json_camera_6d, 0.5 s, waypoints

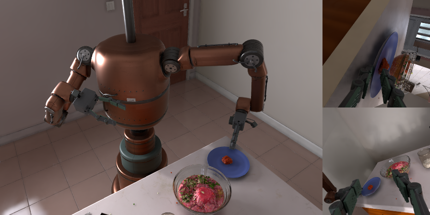R -188 27 1060, 91 36 -20, -41 76 -50, 71. L 362 199 1288, -37 82 -45, -17 -53 -83, 22. Camera 947, -2 -81 -59
{"right": {"position": [-0.188, 0.027, 1.060], "rotation": [0.027, -0.538, -0.843, -0.414, 0.761, -0.499], "gripper": 0.071}, "left": {"position": [0.362, 0.199, 1.288], "rotation": [0.915, 0.224, -0.336, -0.173, -0.534, -0.828], "gripper": 0.022}}

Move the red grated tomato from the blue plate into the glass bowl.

{"right": {"position": [-0.047, 0.044, 1.085], "rotation": [0.216, -0.573, -0.790, -0.367, 0.703, -0.610], "gripper": 0.066}, "left": {"position": [0.362, 0.199, 1.288], "rotation": [0.914, 0.225, -0.337, -0.173, -0.535, -0.827], "gripper": 0.000}}
